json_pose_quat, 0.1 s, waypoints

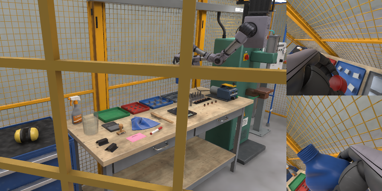R 669 72 285, -2 93 -36, 100 2 0, 51, tips 15 13 124, 23 79 125, 5 79 125, -14 79 121, -34 78 109. L 622 245 376, -1 0 -100, -76 -65 1, 30, tips 15 -23 124, 22 -69 125, 5 -68 125, -12 -43 56, -28 -40 51. Base. Camera -307 2221 731, 54 -79 -30, -83 -56 1
{"right": {"position": [0.669, 0.072, 0.285], "rotation": [0.404, -0.577, -0.589, -0.396], "gripper": 0.051, "thumb": [0.015, 0.013, 0.124], "index": [0.023, 0.079, 0.125], "middle": [0.005, 0.079, 0.125], "ring": [-0.014, 0.079, 0.121], "little": [-0.034, 0.078, 0.109]}, "left": {"position": [0.622, 0.245, 0.376], "rotation": [0.002, 0.908, -0.419, -0.003], "gripper": 0.030, "thumb": [0.015, -0.023, 0.124], "index": [0.022, -0.069, 0.125], "middle": [0.005, -0.068, 0.125], "ring": [-0.012, -0.043, 0.056], "little": [-0.028, -0.040, 0.051]}, "base": [0.000, 0.000, 0.000]}

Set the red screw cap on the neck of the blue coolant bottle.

{"right": {"position": [0.690, 0.129, 0.334], "rotation": [0.391, -0.596, -0.570, -0.408], "gripper": 0.037, "thumb": [0.021, 0.060, 0.108], "index": [0.021, 0.055, 0.120], "middle": [0.005, 0.066, 0.122], "ring": [-0.014, 0.074, 0.121], "little": [-0.036, 0.074, 0.109]}, "left": {"position": [0.677, 0.191, 0.466], "rotation": [0.001, 0.925, -0.381, -0.002], "gripper": 0.016, "thumb": [0.019, -0.065, 0.106], "index": [0.020, -0.047, 0.118], "middle": [0.005, -0.048, 0.116], "ring": [-0.012, -0.042, 0.056], "little": [-0.027, -0.039, 0.051]}}
